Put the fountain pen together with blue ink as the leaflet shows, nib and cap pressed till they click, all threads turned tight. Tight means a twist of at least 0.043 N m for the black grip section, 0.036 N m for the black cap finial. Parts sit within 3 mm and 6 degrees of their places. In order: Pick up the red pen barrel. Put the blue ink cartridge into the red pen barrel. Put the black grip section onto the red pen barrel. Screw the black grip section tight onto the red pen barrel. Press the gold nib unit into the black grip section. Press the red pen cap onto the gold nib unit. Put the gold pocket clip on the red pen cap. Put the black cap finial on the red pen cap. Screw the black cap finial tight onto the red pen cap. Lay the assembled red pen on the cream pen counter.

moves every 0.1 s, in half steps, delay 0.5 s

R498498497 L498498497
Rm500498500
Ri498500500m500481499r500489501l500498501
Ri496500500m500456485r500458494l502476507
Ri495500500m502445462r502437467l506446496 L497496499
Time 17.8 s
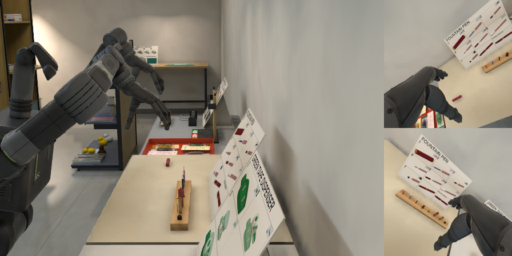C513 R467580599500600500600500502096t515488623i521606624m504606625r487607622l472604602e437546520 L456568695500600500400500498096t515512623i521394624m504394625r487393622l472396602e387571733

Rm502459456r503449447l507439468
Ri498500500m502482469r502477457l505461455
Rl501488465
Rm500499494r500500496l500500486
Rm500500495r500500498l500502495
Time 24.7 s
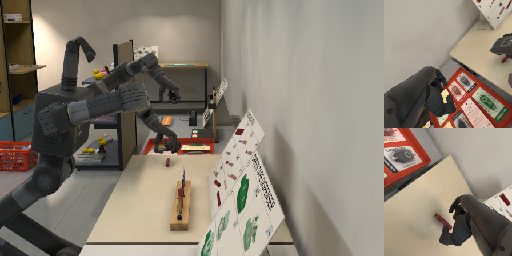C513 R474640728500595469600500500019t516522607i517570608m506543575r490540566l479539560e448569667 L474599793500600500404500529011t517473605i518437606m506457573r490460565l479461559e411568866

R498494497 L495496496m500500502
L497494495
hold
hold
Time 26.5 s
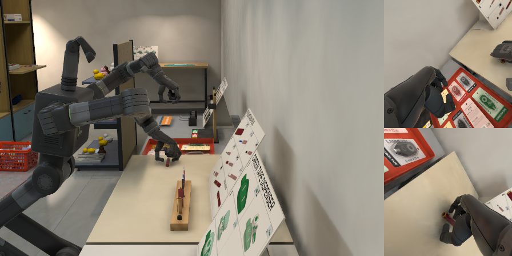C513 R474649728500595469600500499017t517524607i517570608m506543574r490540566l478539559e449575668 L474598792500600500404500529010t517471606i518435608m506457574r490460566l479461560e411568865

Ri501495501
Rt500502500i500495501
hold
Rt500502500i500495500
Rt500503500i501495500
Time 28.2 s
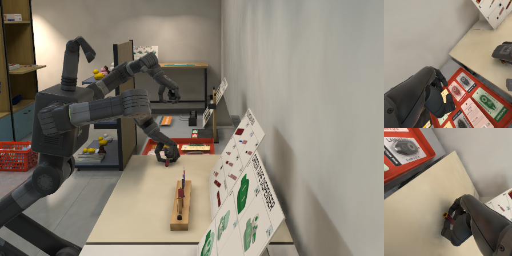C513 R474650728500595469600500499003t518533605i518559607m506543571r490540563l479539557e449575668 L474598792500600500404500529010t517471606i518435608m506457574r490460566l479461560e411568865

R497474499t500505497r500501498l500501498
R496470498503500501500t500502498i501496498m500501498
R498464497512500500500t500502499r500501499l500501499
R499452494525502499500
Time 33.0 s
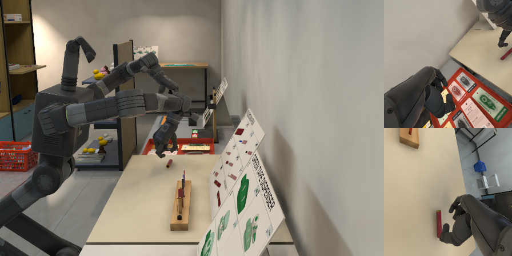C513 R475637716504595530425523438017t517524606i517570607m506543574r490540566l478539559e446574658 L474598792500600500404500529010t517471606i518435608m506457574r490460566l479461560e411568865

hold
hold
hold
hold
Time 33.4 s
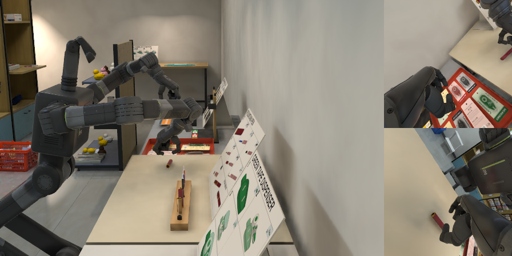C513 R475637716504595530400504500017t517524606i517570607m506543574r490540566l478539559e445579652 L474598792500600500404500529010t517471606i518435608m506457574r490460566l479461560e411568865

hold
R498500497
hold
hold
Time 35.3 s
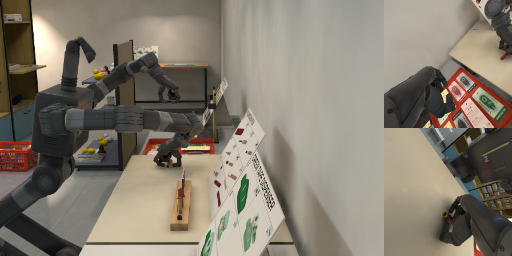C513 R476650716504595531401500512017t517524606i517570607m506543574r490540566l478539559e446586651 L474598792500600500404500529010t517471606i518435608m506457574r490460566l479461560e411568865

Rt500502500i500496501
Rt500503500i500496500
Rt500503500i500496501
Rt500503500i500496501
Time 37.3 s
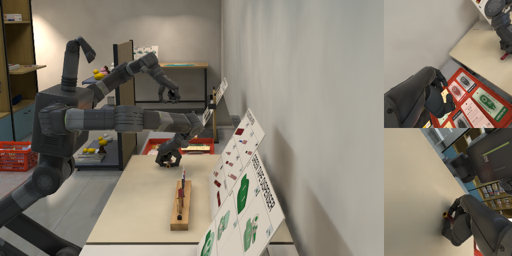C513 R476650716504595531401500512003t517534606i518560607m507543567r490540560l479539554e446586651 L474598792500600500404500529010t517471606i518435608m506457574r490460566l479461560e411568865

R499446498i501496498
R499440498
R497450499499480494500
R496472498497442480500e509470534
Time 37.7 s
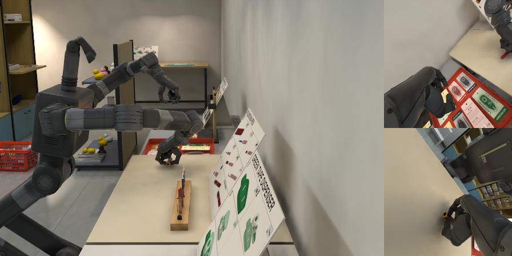C513 R476647716504595531401500512002t517534606i518559607m507544564r490541557l479541552e445584651 L474598792500600500404500529010t517471606i518435608m506457574r490460566l479461560e411568865

R494492499497414472500t500504498m500500501e513472544
R496498500495402468500e507472538
R496498498495400468500t500505498i501494497
R496498498495400468500t500506498i501493497m500500499
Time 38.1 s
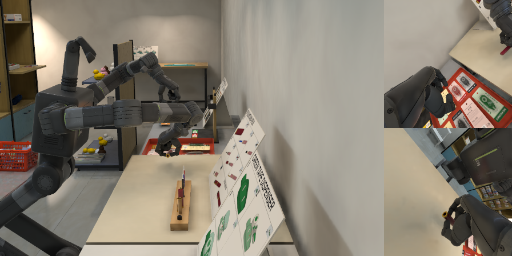C513 R476637716504595531401500512004t518533606i519560608m507545563r490542556l478541551e444580650 L474598792500600500404500529010t517471606i518435608m506457574r490460566l479461560e411568865

R495500496495400468500t501507497i501492496
R496500498496400467500t501508497
R498498497496402467500t501509496i501491495e487478482
R497498495497402469500
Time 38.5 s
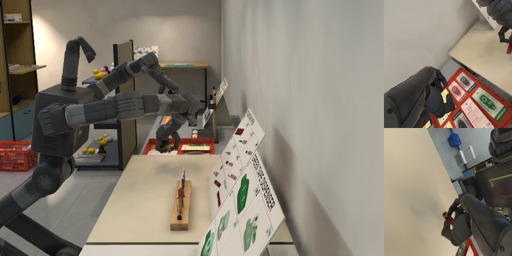C513 R475634716504595531409516463004t518533606i519560608m507545563r490542556l478541551e446574657 L474598792500600500404500529010t517471606i518435608m506457574r490460566l479461560e411568865

R499498494496400467500
R500498496496400467500e476486456
R500498496496402467500
R498498497496402470500
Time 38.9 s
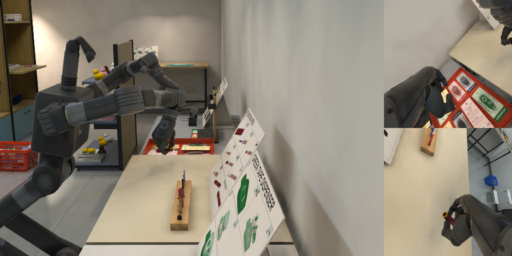C513 R475634716504595531458529414003t517533606i518559607m507545563r490542556l478541551e445570658 L474598792500600500404500529010t517471606i518435608m506457574r490460566l479461560e411568865

R498498497497402469500
R500498496496400467500e456516424
R499498506505422469500
R495490526520454476500
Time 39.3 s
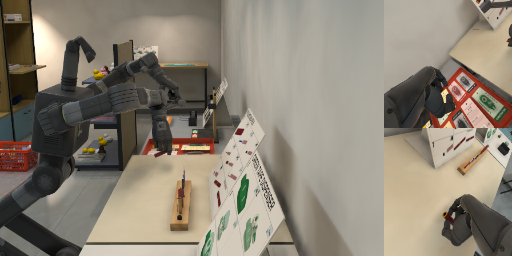C513 R475634715504595531529529409003t517533606i518559607m507545563r490542556l478541551e441567651 L474598792500600500404500529010t517471606i518435608m506457574r490460566l479461560e411568865

R494490544533480485500
R494486551538492489500t501507497i502492496
R494486551540492489500t501508497
R493486549540492489500t500505498i501494497
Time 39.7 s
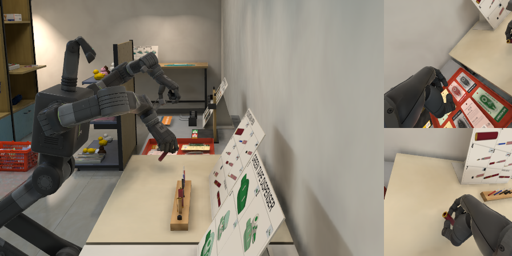C513 R475634715503595531585514449003t517534606i518559607m507545563r490542556l478541551e434569638 L474598792500600500404500529010t517471606i518435608m506457574r490460566l479461560e411568865

R493488549539492488500t501506497i501493496
R493488549539492488500t501507497i501492496
R494488551539492488500t501508496i502491495e505550497
R494488551538492489500t501509496
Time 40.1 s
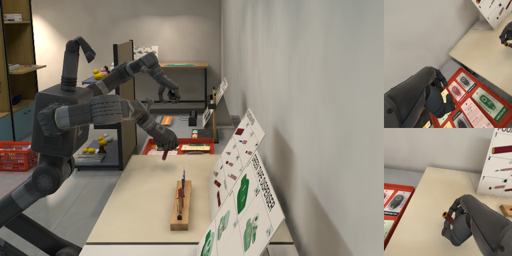C513 R475632723507588548595508471003t517533606i518559607m507545563r490542556l478541551e430574631 L474598792500600500404500529010t517471606i518435608m506457574r490460566l479461560e411568865

R492488552538492489500
R494488551538492489500
R491490550536490490500e500608512
R493490542530492491500e484648517
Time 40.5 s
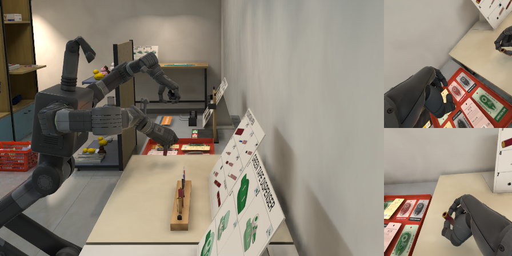C513 R474629734510571570597507479003t517533606i519559607m507545563r490542556l478541551e431584629 L474598792500600500404500529010t517471606i518435608m506457574r490460566l479461560e411568865

R494494532525494492500e469674526
R499494522521498492500e458662535
R500498512514500496500e466608528
hold
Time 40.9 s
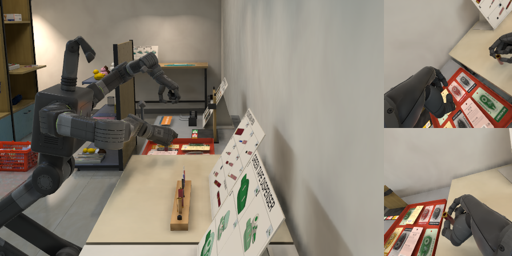C513 R473626745510550586599504486003t517533606i519559607m507545563r490542556l478541551e432595630 L474598792500600500404500529010t517471606i518435608m506457574r490460566l479461560e411568865

Rt501507497i500492496
R497498499502500499500t501504499i500495497
Rt501503499i500496498
hold
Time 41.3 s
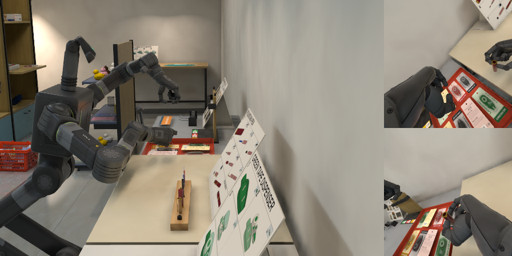C513 R472624753508534594600501491003t517534606i519559607m507545563r490542556l478541551e428625635 L474598792500600500404500529010t517471606i518435608m506457574r490460566l479461560e411569865

Rm500500501 B500498500
B499493500
R498498497 B499485500
B498476500
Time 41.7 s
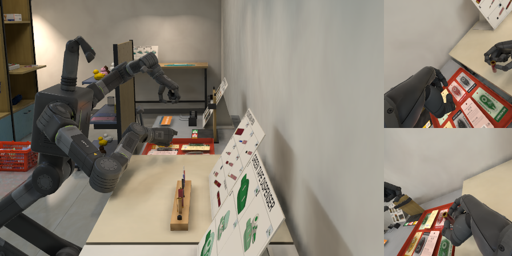C513 R472624754509531595600500491003t517533606i518559607m507545563r490542556l478541551e426631637 L474598792500600500404500529010t517471606i518435608m506457574r490460566l479461560e411568865

B498468500
B497460501
B496453501
B495447501
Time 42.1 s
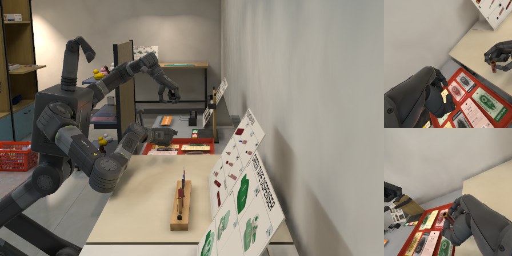C513 R472624753509531595600500491004t518533607i518559607m507545563r490542556l478541551e425631636 L474598792500600500404500529010t517471606i518435608m506457574r490460566l479461560e411568864

B495441500
B495436500
B495431500
B495430501
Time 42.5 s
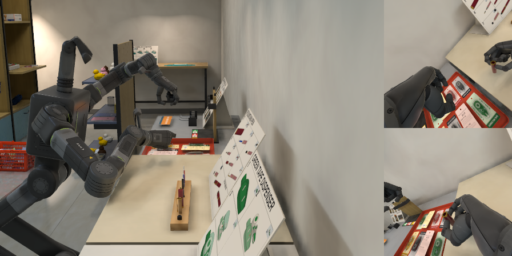C513 R471624740508531595600500491004t518533607i518559607m507545563r490542556l478541551e424631623 L473598779500600500404500529010t517471606i518435608m506457574r490460566l479461560e410568852

B494427501
B494426501
B494425501
B494426501
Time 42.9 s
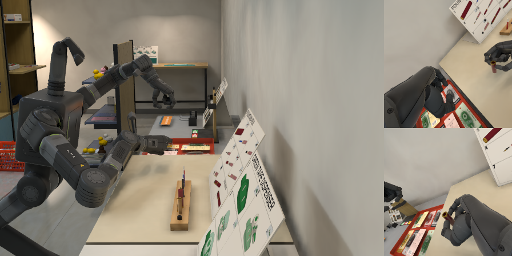C513 R468624717508531595600500491004t518533607i518559607m507545563r490542556l478541551e421631600 L470598756500600500404500529010t517471606i518435608m506457574r490460566l479461560e407568828

B494428500
B494430500
B495434501
B495438501
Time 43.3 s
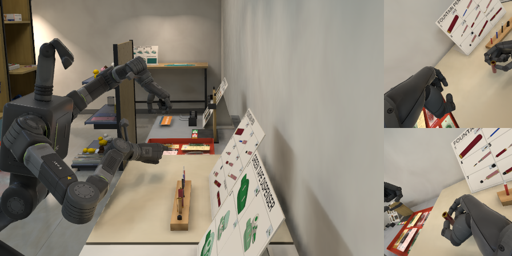C513 R464624687508531595600500491004t518533607i518559607m507545563r490542556l478541551e418631570 L466598726500600500404500529010t517471606i518435608m506457574r490460566l479461560e403568799

B495443500
B496450500
B497457500
B497464501
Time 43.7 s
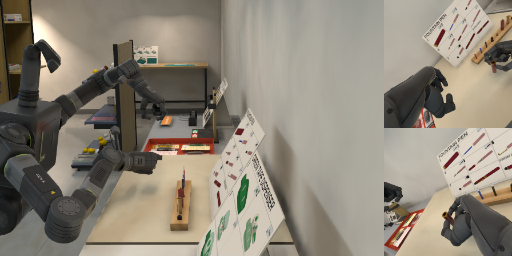C513 R461624657508531595600500492004t518533607i518559607m507545563r490542556l478541551e415631540 L463598696500600500404500529010t517471606i518435608m506457574r490460566l479461560e400568769

B497472500
B498480500
B499488500
hold
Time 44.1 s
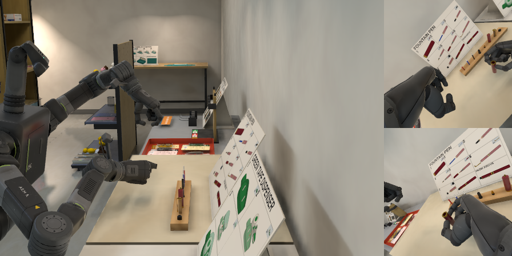C513 R458624633508530595600500492004t518533607i518559607m507545563r490542556l478541551e413631517 L460598672500600500404500529010t517471606i518435608m506457574r490460566l479461560e397568745

hold
hold
Rt499504499
hold
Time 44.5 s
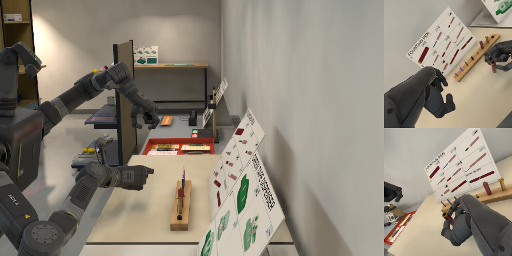C513 R457624621508530595600500492004t518533607i518559607m507545563r490542556l478541551e411631504 L459598659500600500404500529010t517471606i518435608m506457574r490460566l479461560e395568733

hold
hold
hold
R504512483 L518512487500508500500t500499500i500501500
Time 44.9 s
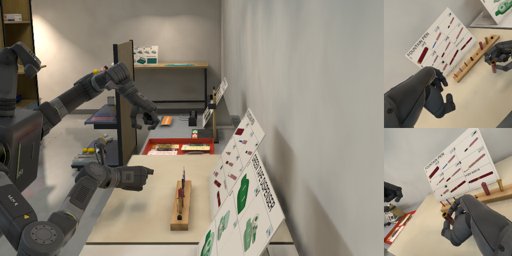C513 R457624621508531595600500492004t518533607i518559607m507545563r490542556l478541551e411631503 L459598659500600500404500528010t517471606i518435608m506457574r490460566l479461560e395568732

R509526469t501507496i501493496m500500501r500500501l500500501e468518478 L537526473500514500500t500498500i500502500r500500499
R513538457502502499500t502510495i502490495e454524472 L558542460500522500500t501495498i501504498m500500498r500500498l500500498
R512536458m500500499r499500500l501500500e457522475 L565546453502524499500t500499500i500501500m500499500r499500500l501500500
R508528467t501510496i502490495l500500499e465514481 L570550453501526497500t500497499i500503499m500500499r500500499l500500499
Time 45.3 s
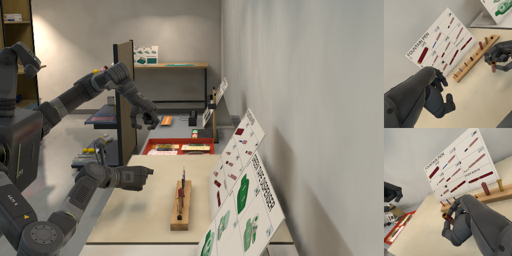C513 R457624620508531595600500492004t517533607i518559607m507545563r490542556l478541551e411631503 L459598659500600500404500529010t517471606i518435608m506457574r490460566l479461560e395568732

R504522479r500501499 L570552453499528498500t500502501i500499501m500500501r500500501l500500501
R501516490r500501499 L567550457499526498500m500500501
R500514496e489516502 L562548460499524498500
R500510500e490518506 L553542468499516498500
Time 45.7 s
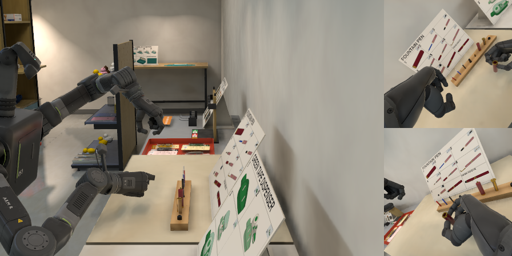C513 R459629616508530595600500492003t517533606i518559607m507545564r490542557l478541552e406634500 L465603655499600500407500537008t517469606i518437607m506457574r490460565l479461559e400569729

R498510501 L546538476
R497508499 L539534483
R497512499 L532534487
R499512498t502513494i502488493e491514505 L521522492
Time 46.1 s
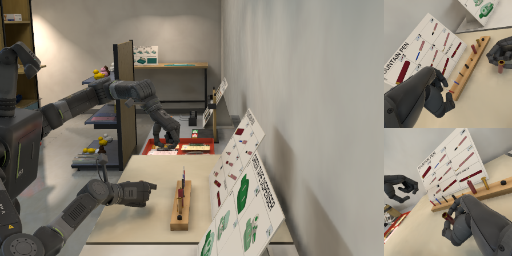C513 R460634611509530595600500491003t517533607i519558607m507545563r490543556l478541551e401636497 L479613646499600500415499553007t518469606i518437607m506457574r490460566l478461559e412572721

Rt502515493i503486492e493514504 L510508496
R497510499499502503500t501517491i503485490
Rt501518490i504483488
Rt501520489i504481487
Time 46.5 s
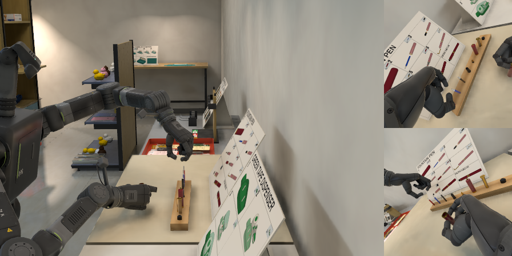C513 R460636611508530595600499491003t517533606i519559607m507545563r490543556l478541551e399638498 L490622640499600500419500559008t518469606i518436608m506456574r490460566l478461560e420575715

Ri504480486
L499508498e501494497
L500526500e502504499
L500536500
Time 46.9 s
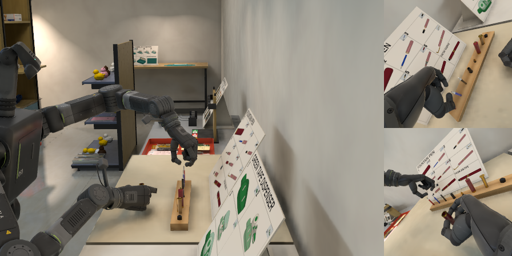C513 R460636611509530595600499491002t518534606i518559607m507545563r490543556l478541551e398640498 L493625639500600500419500559008t518469606i518436608m506456574r490460566l478461560e422577713

L498536501
L497520499
L497508499
hold
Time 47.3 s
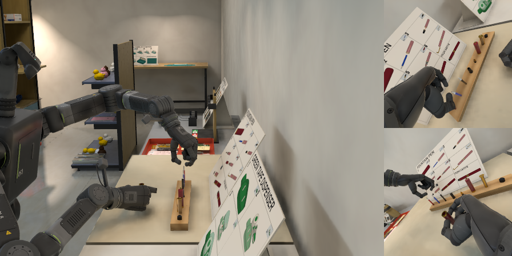C513 R460636611509530595600499491002t518534605i519559607m507545563r490543556l478541551e398640498 L493626639500600500419500559008t518469606i518436608m506456574r490460566l478461560e422577713

hold
Lt500495500i500505500
hold
Li500505500
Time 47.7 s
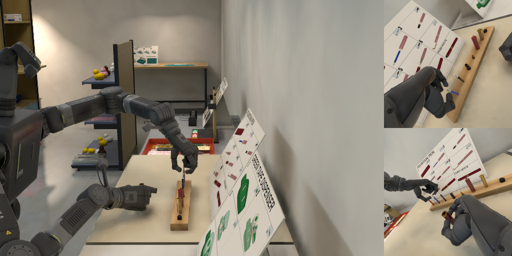C513 R460636611509530595600499491002t518534605i518559607m507545563r490543556l478541551e398640498 L493632640500600500419500559008t518469606i518436608m506456574r490460566l478461560e422579713

Li501505500
Li501505500
Lt500499500i501505500
Lt500498500i500505500
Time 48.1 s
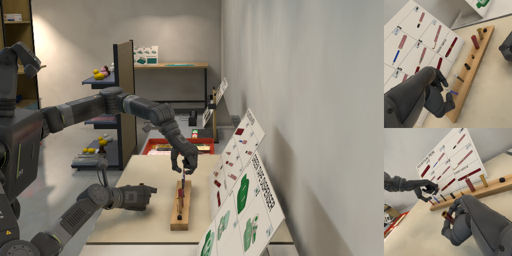C513 R460636611509530595600499491002t518534605i518559607m507545563r490543556l478541551e398640498 L493632640500600500419500559005t518467606i518439608m506456574r490460566l478461560e422579713

Lt500497500
Lt500501500i500501500
Lt500499499i500502498m500500499r500500499l501500499
Lt500498498m500500497r500500497l501500497
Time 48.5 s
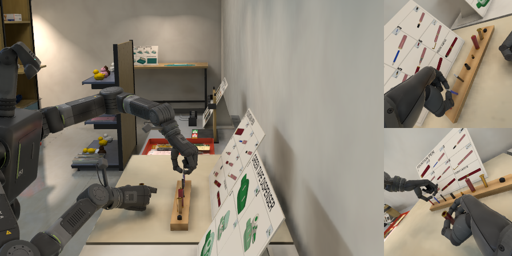C513 R460636611509530595600499491002t518534605i518559607m507545563r490543556l478541551e398640498 L493632639500600500419500559000t518464606i519445608m506456574r490460566l478461560e422579713

Lt501496498i501504498
Lt500497499m500500497r500500497l500500497
Lm500500497r500500497l500500498
Lm500500497l500499498
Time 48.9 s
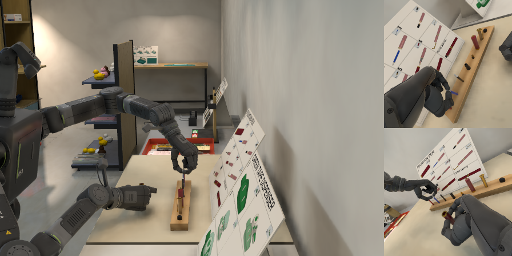C513 R460636611509530595600499491002t518534605i518559607m507545563r490543556l478541551e398640498 L493632639500600500419500559000t518464607i519447609m506456574r490460566l478461560e422579713

Lm500500497r500499498l500499498
Lm500500497
hold
L498500501r500499499
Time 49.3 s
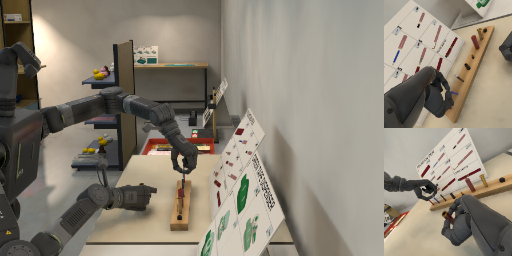C513 R460636611509530595600499491002t518534605i518559607m507545563r490543556l478541551e398640498 L493632639500600500419500559000t518464606i519448608m506456571r490460562l479461556e422579713

hold
hold
hold
R502508499501500506500 L498490501500502500500
R501506497501500509500t501519491i505480485 L498480501
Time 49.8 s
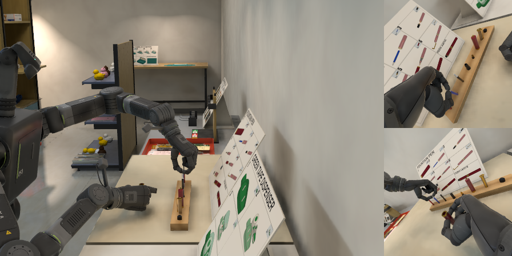C513 R460636611509530595600499491002t518534605i518559607m507545563r490543556l478541551e398640498 L493632639500600500419500559000t517464606i519448608m506456566r490459560l479460554e422579713

R501506497 L497474499500504500500
L496474498
L495474496502504499500
L493470493501504497500
